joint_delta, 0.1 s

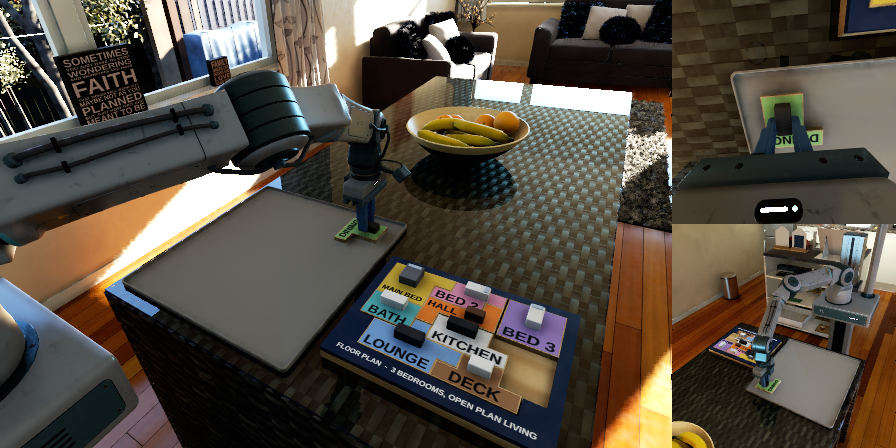R joints 29 83 53 51 -59 66 -77, 734 -116 31, 0 0 -100, -100 0 0, 21. Torso joints 537. Base. Camera 68 -491 532, 69 47 -55, 54 -84 -6

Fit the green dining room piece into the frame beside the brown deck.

R501498500502501501500479 B500500500
